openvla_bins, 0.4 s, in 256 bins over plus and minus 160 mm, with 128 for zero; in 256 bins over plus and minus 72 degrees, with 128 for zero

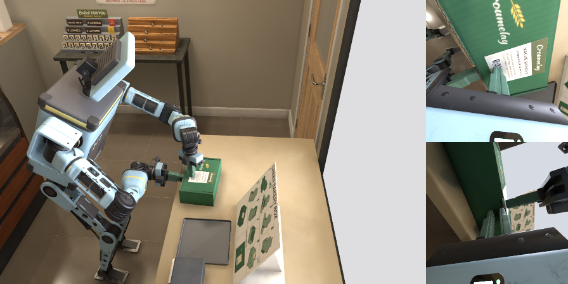R -150 169 1742, 99 16 -2, 11 -78 -62, 13. L -96 149 1717, 4 86 51, 77 30 -57, 0. Base. Camera 1259, -2 -79 -61

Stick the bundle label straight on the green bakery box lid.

115 130 123 128 122 123 88 136 95 112 126 133 129 85 128 128 128
